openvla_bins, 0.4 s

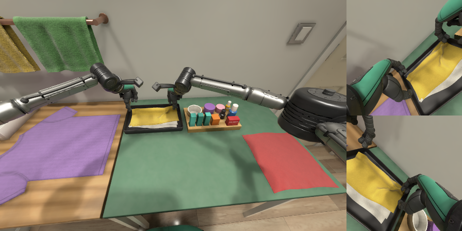R -1 -52 643, -1 72 69, -27 -67 69, 27, tips 16 28 123, 23 70 125, 6 70 125, -10 40 65, -21 39 59. L -198 -55 604, -2 72 69, -8 69 -72, 52, tips 15 -14 124, 24 -80 125, 7 -81 125, -10 -41 66, -21 -39 60. Base. Head -5 36. Camera 1281, 1 -72 -70

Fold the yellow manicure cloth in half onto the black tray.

127 141 146 128 128 128 57 128 132 128 128 123 128 128 123 128 128 128 128 128 128 128 128 128 128 128 128 128 138 128 128 128 128 128 128 128 128 128 128 128 128 128 128 128 128 128 128 128 128
